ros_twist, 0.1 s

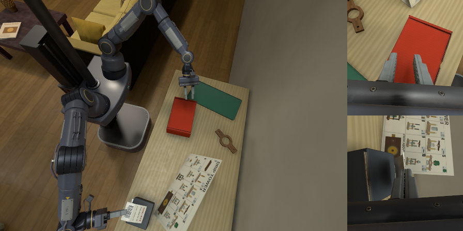R 422 -627 156, 87 37 -31, 35 -2 94, 0. L 593 29 209, 26 -62 -74, -94 -35 -3, 28. Base. Camera 590 -475 1027, -7 40 -91, 97 24 4

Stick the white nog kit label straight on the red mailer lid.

right_twist: {linear: {x: 0.052, y: 0.178, z: 0.062}, angular: {x: 0.02, y: 0.01, z: 0.03}}
right_gripper: {position: 0.000}
left_twist: {linear: {x: 0.000, y: 0.000, z: 0.000}, angular: {x: 0.00, y: 0.00, z: 0.00}}
left_gripper: {position: 0.028}
cmd_vel: {linear: {x: 0.000, y: 0.000}, angular: {z: 0.00}}
